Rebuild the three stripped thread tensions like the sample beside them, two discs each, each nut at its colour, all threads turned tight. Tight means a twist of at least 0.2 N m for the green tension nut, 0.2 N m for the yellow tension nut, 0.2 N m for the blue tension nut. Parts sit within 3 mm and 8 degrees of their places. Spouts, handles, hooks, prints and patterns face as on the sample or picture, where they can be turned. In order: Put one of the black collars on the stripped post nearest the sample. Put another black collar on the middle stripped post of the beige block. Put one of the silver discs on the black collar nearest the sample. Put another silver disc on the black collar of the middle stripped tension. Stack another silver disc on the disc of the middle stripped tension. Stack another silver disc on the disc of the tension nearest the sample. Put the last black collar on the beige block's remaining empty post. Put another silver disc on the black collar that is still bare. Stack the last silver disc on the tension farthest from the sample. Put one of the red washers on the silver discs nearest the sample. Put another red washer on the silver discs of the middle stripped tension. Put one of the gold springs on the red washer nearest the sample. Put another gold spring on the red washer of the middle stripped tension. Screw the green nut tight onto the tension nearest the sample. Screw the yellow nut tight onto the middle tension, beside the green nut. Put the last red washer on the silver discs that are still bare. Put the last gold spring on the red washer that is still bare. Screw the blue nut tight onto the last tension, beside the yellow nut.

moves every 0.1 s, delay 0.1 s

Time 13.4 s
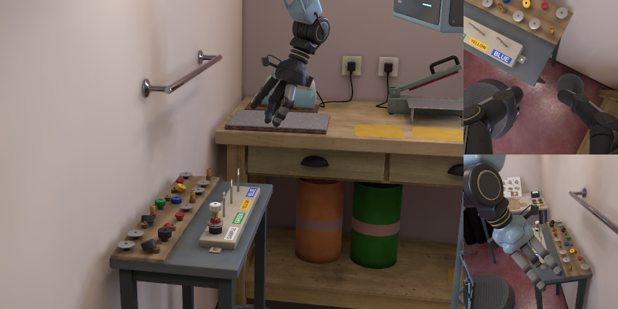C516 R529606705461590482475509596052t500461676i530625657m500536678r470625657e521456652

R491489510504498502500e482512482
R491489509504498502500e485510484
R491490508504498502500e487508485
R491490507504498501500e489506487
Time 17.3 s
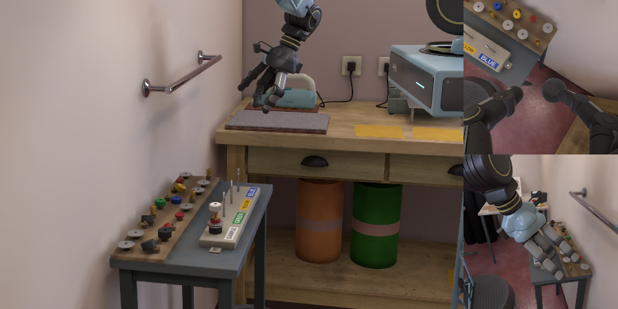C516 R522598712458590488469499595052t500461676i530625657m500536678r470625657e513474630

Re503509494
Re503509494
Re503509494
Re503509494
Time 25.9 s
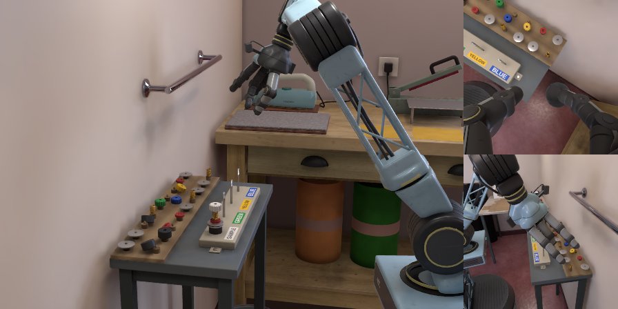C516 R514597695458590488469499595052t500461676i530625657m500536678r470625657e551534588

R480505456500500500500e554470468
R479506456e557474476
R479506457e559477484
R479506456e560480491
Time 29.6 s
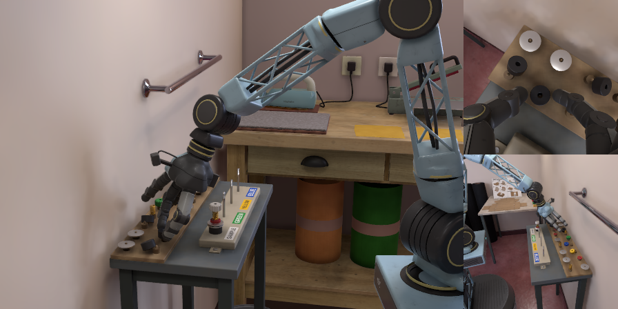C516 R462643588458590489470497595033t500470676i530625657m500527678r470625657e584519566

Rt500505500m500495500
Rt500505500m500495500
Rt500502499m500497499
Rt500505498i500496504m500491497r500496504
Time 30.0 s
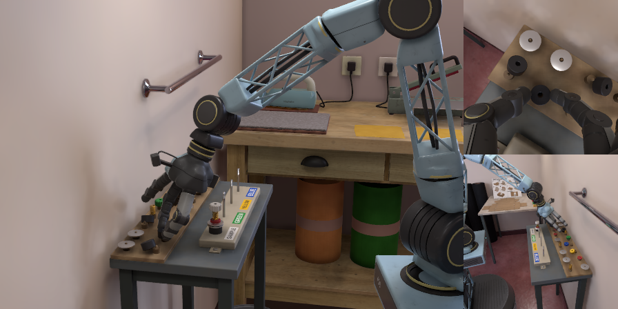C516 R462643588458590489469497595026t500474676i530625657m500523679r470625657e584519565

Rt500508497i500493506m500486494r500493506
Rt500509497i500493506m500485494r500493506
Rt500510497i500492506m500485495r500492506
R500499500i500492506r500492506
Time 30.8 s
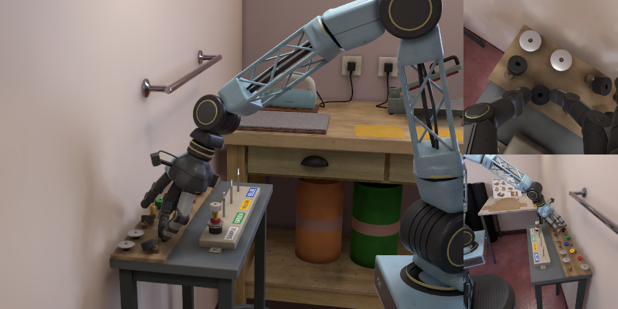C516 R462642588458590489470497595024t500475676i530608670m500522678r470608670e585519566

R512470511500495499500i500492504r500492504
R522467520500492499500
R530471527500489499500
R535478532500486499500i500495502r500495502
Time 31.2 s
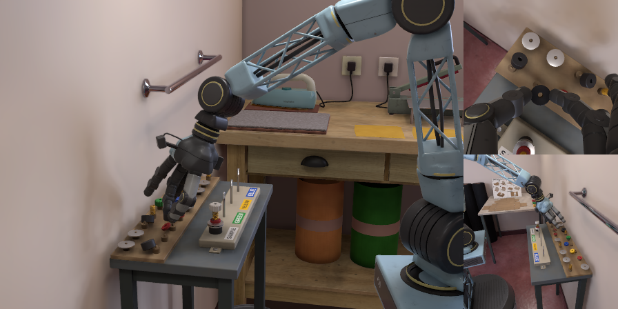C516 R468631593459590486462497592024t500475675i530599674m500522678r470599674e596517571

R536483534500486499500
R536488534500486499500
R536491533500486499500
R534494532500487499500
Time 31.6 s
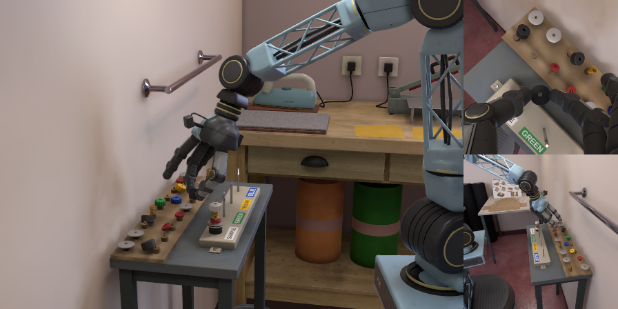C516 R483624606463590479445497583024t500475675i530595676m500522678r470595676e605516576

R531497529500488499500
R524500522500490499500
R516503515500493500500
R508504508
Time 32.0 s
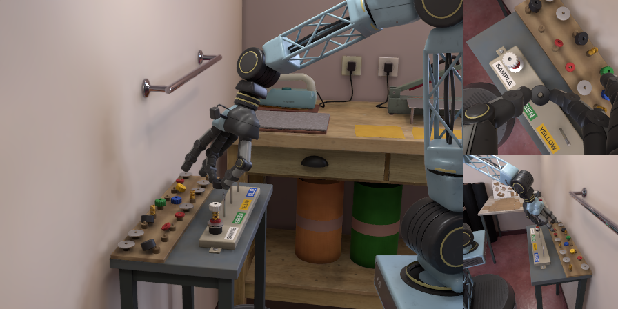C516 R494623617467590473433497574024t500475675i530595676m500522678r470595676e607516577

R504502503500499499500
hold
hold
hold
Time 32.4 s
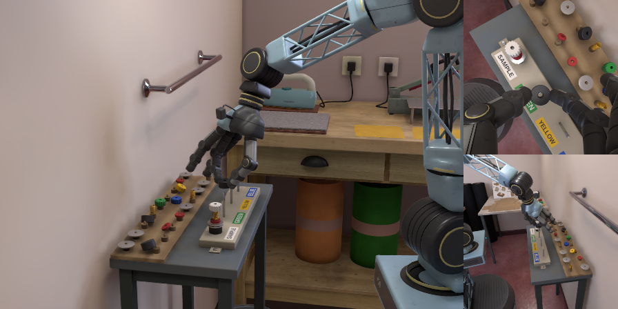C516 R496624618468591473431497573024t500475675i530595676m500522678r470595676e606516577

R499503500
R498505499
R498506499
R499505499
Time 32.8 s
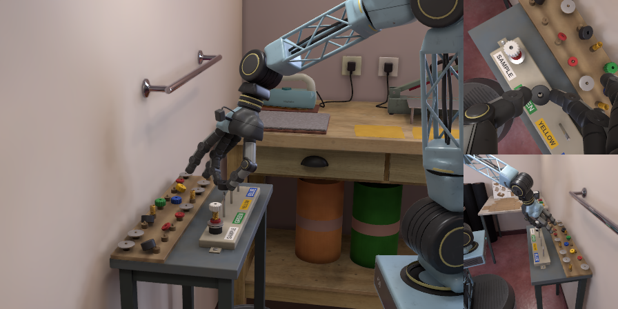C516 R495625618468591473431498573024t500475675i530595676m500522678r470595676e605516577

R500505500
R500504500
R500504500
R500503500
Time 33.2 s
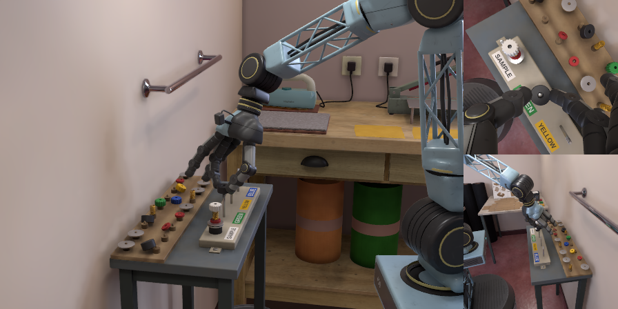C516 R495627618468591473431497573024t500475675i530595676m500522678r470595676e604516577

hold
hold
hold
R500506500
R500512500
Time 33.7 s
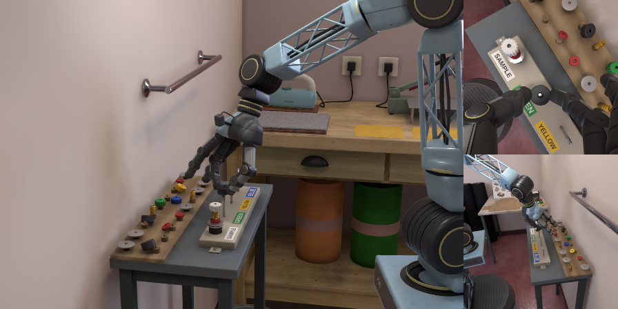C516 R495628618468591473431497573024t500475675i530595676m500522678r470595676e603516577

R500517500
R500518500
R501519500
R500519501
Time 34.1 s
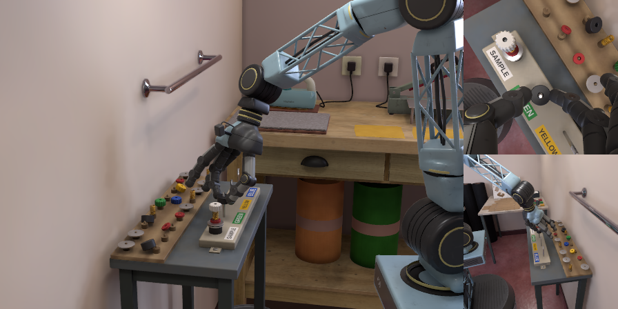C516 R495635618468591472431498573024t500475675i530595676m500522678r470595676e598517576

R500517501
R500516500
R500512500
R500508500
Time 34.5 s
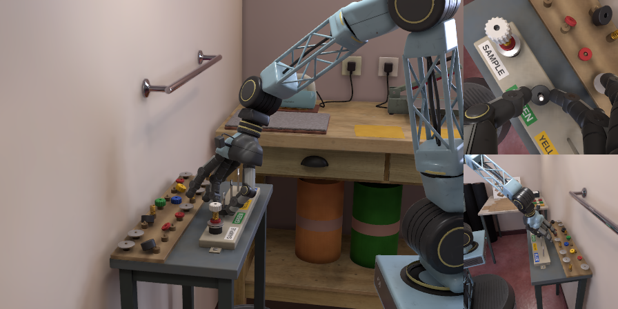C516 R495642618468591472431498573024t500475676i530595676m500522678r470595676e593518575

R500503500
hold
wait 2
R500500500500499500500t500505499m500492498
Rt500499500m500499500
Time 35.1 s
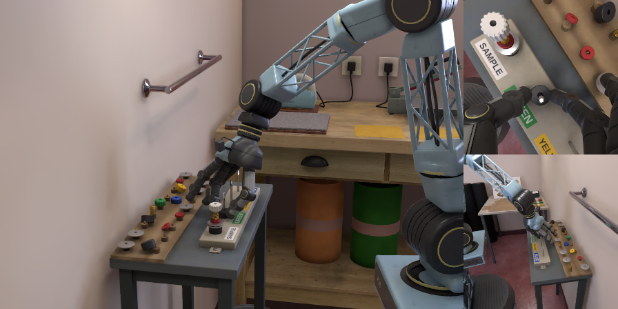C516 R495643618468591473431497573024t500475676i530595676m500522678r470595676e592518575

R500500500500498500500m500501500
hold
R500499500500498500500t500499500
R500497500m500501500
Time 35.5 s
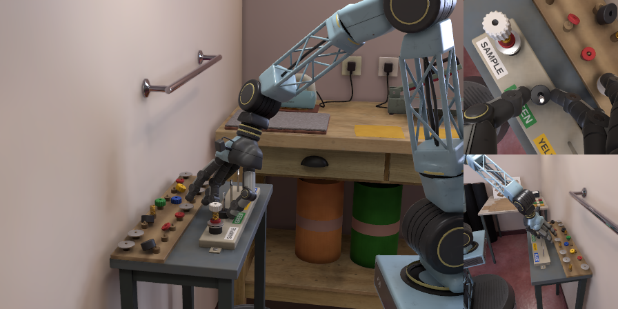C516 R495643618468591472430497571028t500473676i530595676m500524678r470595676e592518575

R500492500t500495500i500502499m500505500r500502499
R500485500t500491500i500515492m500509500r500515492
R497472497500502499500t500489500i500517491m500511500r500517491
R492464492500506498500t500493500i500516490r500516490
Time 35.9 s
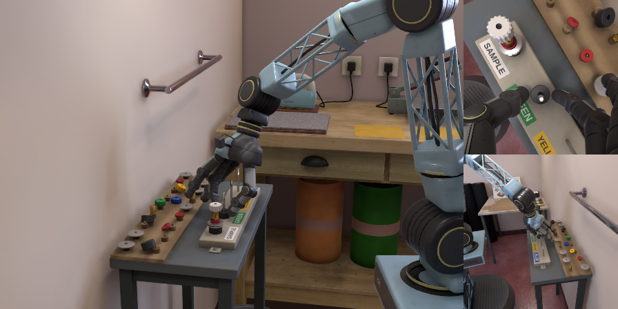C516 R495638618469591472429497571040t500467676i530603672m500530678r470603672e596517576

R484466483499513495500i500515489r500515489
R478475476499518493500i500513491r500512491
R473484472499522492500r500509494
R472490470500524492500i500505496r500505496
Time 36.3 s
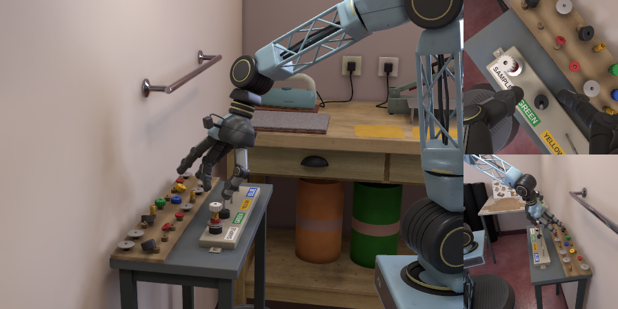C516 R488626611470593477444503583051t500462676i530621660m500536678r470621660e601517575

R471495469500525492500
R470499468500525493500
R470501468500526494500r500502498
R470503469500526494500
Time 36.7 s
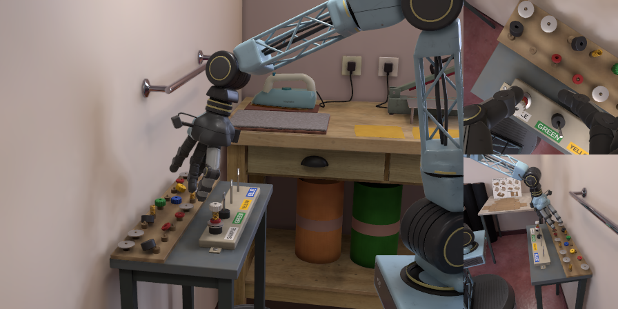C516 R476624599474596486477508597051t500462676i530625657m500536678r470623659e595517571

R469505468501526495500r500503497
R469509468501527496500e472507483
R469512467501528496500e470508482
R470515469501527497500e468509483
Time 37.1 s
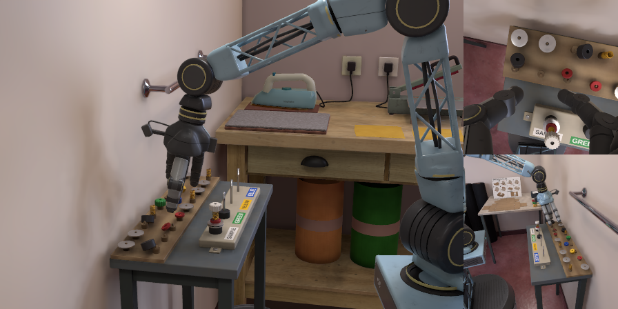C516 R464627586478598496515507599051t500462676i530625657m500536678r470622659e583520564

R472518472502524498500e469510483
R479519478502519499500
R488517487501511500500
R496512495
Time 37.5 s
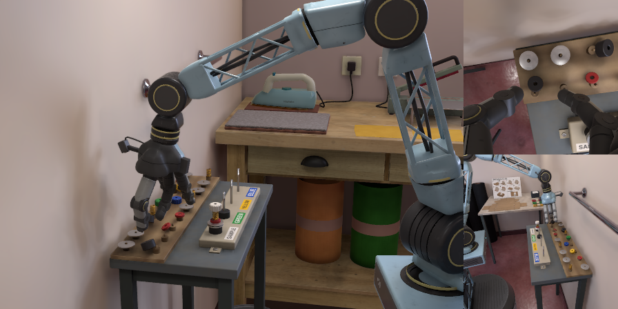C516 R454634575482598505545504589051t500462676i530625657m500536678r470622659e572524557

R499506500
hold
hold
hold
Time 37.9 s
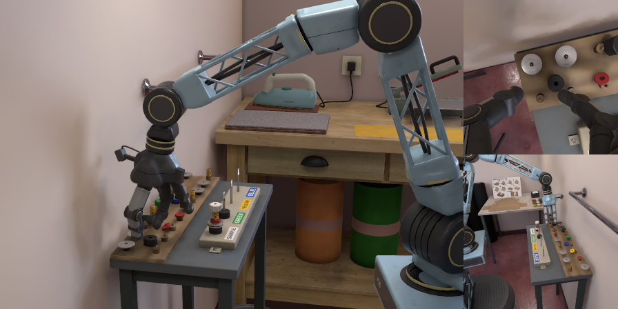C516 R453637575482598505546504589051t500462676i530625657m500536678r470622659e571524557

R501495501
R501491502501499501500
R502491505503497505500e514494510
R503496507505496508500e519492512
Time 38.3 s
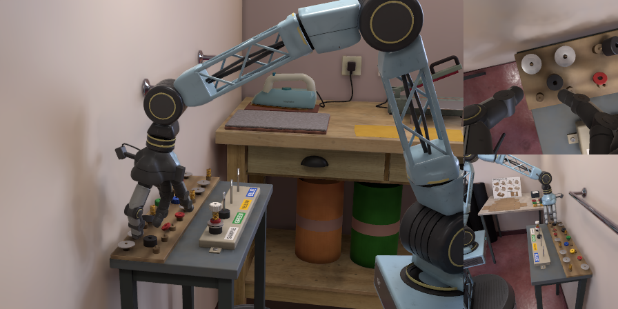C516 R453634575480598506545504589051t500462676i530625657m500536678r470622659e574523558

R503500511507495510500
R503503510508494511500
R503505509507494510500
R503506509506495509500
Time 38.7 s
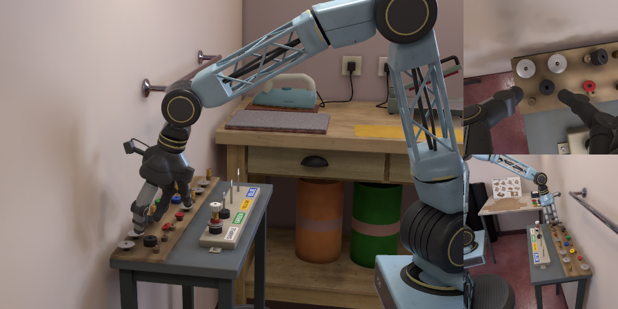C516 R454635579467593513537501593051t500462676i530625657m500536678r470622659e582520561

R502507506505497506500
R501508503
R500506501501499501500
hold
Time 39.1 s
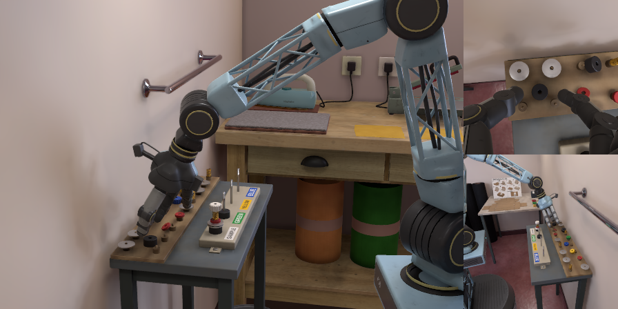C516 R455637582460590516534498594051t500462676i530625657m500536678r470622659e583520562

hold
hold
hold
R499506500t500504500m500496500r500502498
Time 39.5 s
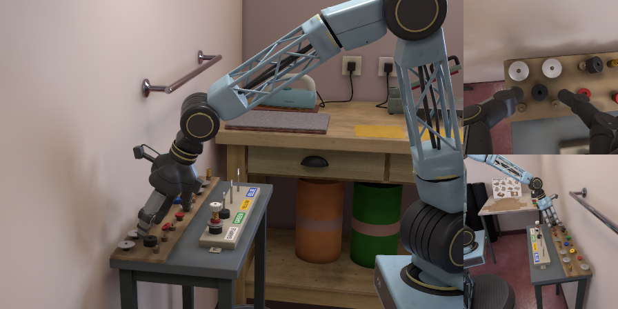C516 R455638582459590516533498594051t500462676i530625657m500536678r470622659e584520562

R499513500t500505500m500494500
R498517499t500505500
R499515500t500505500m500494500r500503497
R500511500t500505500m500494500
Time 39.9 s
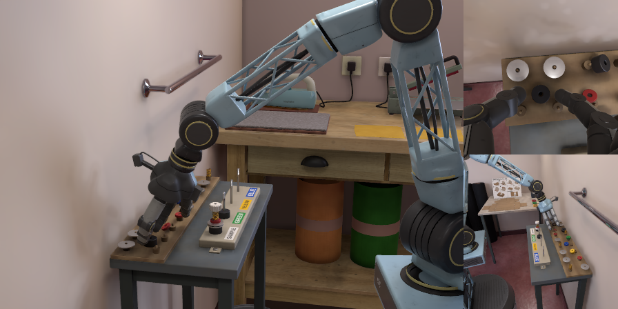C516 R454643581459590516533498594040t500467676i530625657m500530678r470621660e580521560

R500507501t500505500m500494500
Rt500505500m500494500
Rt500505500m500494500
Rt500502500m500498500
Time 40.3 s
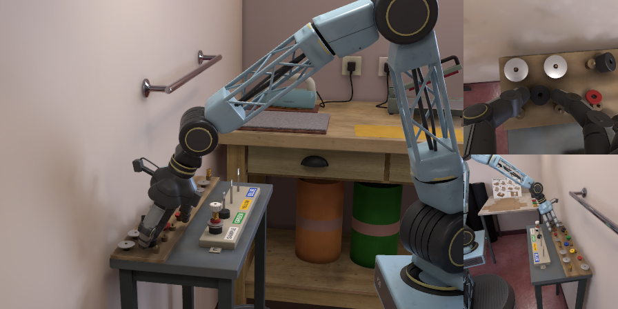C516 R454645582459590516533498594029t500472676i530625657m500524679r470621661e579521560

Rt500503499i500499501m500494498r500503497
Rt500507498i500493506m500488496r500499500
Rt500510497m500484494r500496503
Ri500492506r500494505
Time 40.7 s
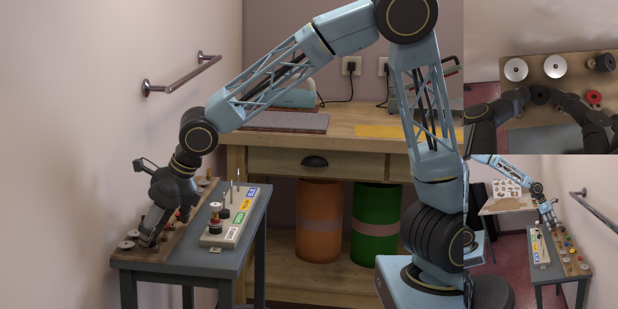C516 R454645582459590516533498594026t500473676i530620661m500522678r470615665e579521560

R500496500t500511497i500492506m500485495r500495503
R501490500500501500500i500492506r500497502
R506481507i500492505r500497502
R514473517500503500500i500492505r500493504
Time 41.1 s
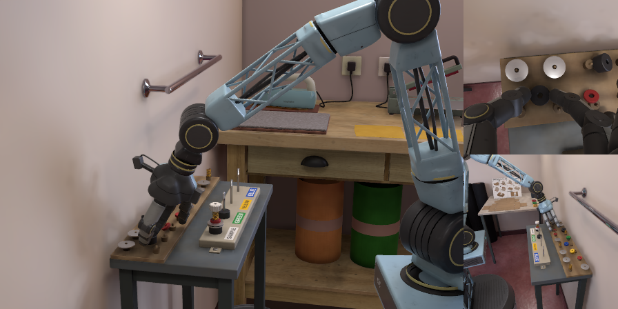C516 R455642582460590516534498594026t500473676i530610668m500522678r470610669e582520561

R522470528500504500500i500492505r500495503
R528474535500505499500i500492505r500496503
R531480540500506499500i500493504r500495502
R533483542501507499500r500498501
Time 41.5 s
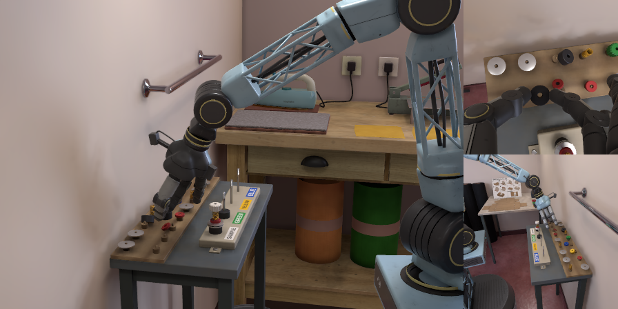C516 R465631596461590519540498592026t500473676i530600674m500523678r470603673e595517568

R534485543501507500500
R534487542501506500500i500498501r500497501
R534489543500506499500r500497501
R534491543500507499500
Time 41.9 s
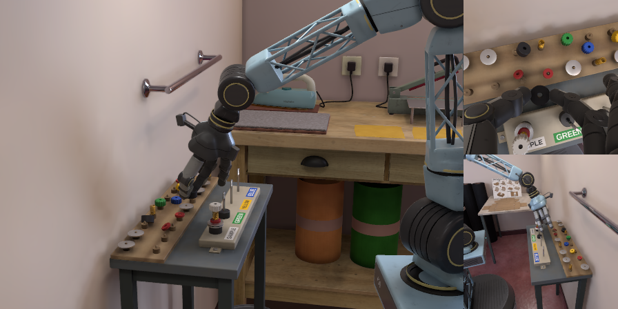C516 R479626613463590522548498588026t500473676i530598675m500523678r470599674e608516576

R533492543501507499500i500499500r500496502
R534493543501507500500
R533496541501506500500i500498500r500496502
R529498537501506500500
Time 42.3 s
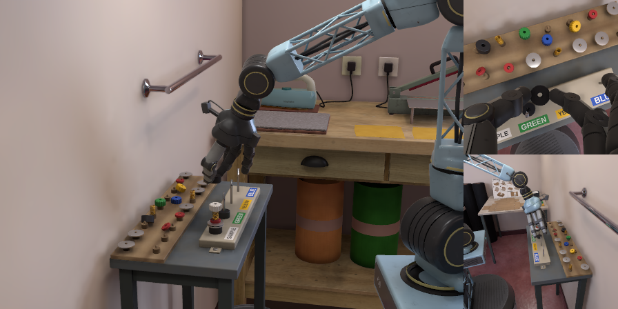C516 R493623630465590526556498583026t500473676i530596676m500523678r470596676e619516580

R523500529501505499500
R515502519
R508503510
R503502504500501500500
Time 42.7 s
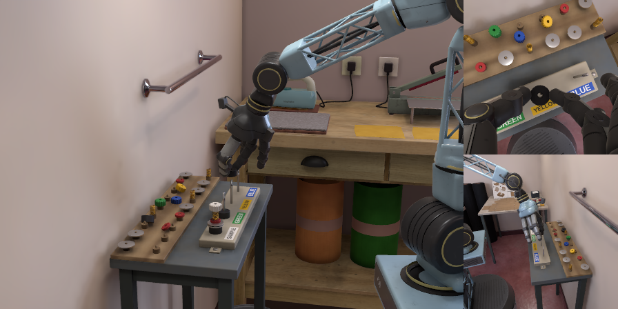C516 R500623639466590528559497581026t500473676i530595676m500523678r470595676e622517581

hold
hold
R499501500501500500500
R498503500
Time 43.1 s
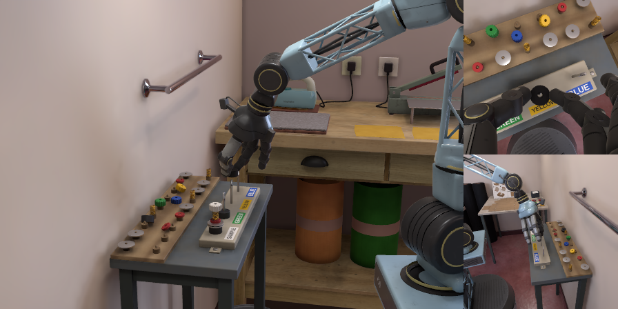C516 R500624639466590528560497580026t500473676i530595676m500523678r470595676e622517581

R498505500
R499505500
R500505500
R500504500
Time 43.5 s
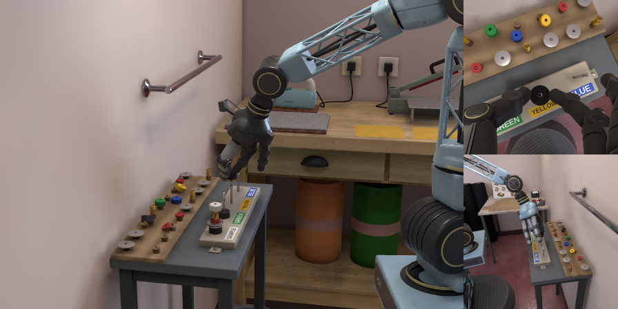C516 R500626639466590529560497580026t500473676i530595676m500523678r470595676e621516580

R500504500
R500503500
hold
hold
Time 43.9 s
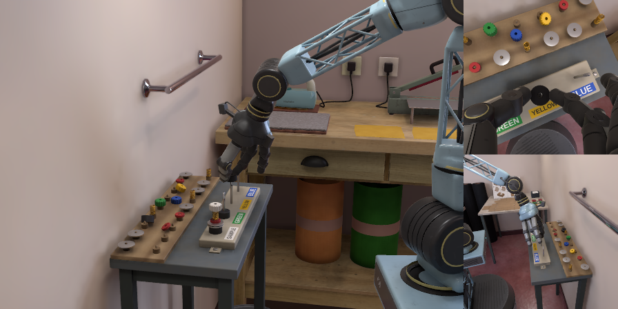C516 R500627639466590529560497580026t500473676i530595676m500523678r470595676e620516580

hold
R500506500
R501512500
R500517500
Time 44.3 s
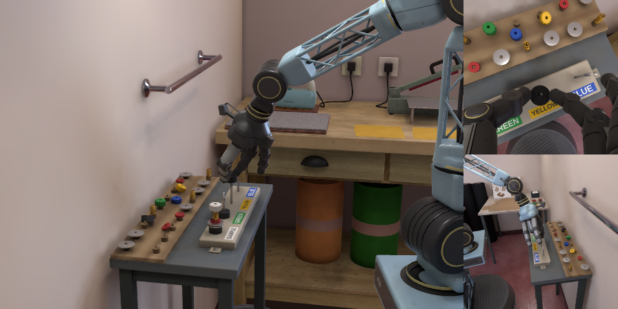C516 R500629639467590529560497580026t500473676i530595676m500523678r470595676e619516579

R500518500
R500520500
R500520500
R500517500
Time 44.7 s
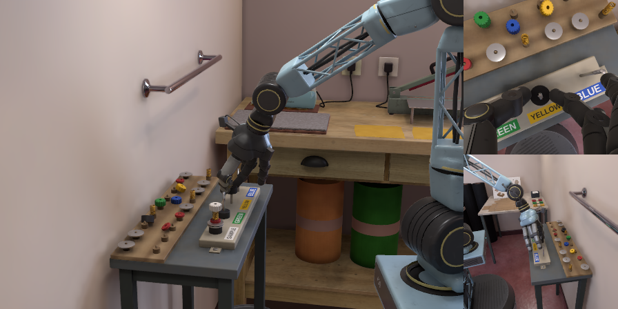C516 R500637639466590529560497580026t500473676i530595676m500523678r470595676e613516578

R500516500
R500512500
R500508500
hold
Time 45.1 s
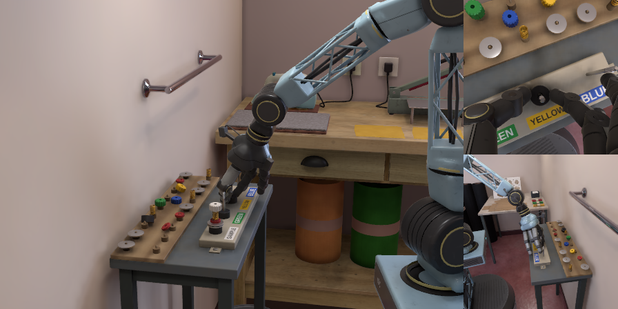C516 R500642639466590529560497580026t500473676i530595676m500523678r470595676e609516577

R500502500
hold
hold
Rt500505499m500492498
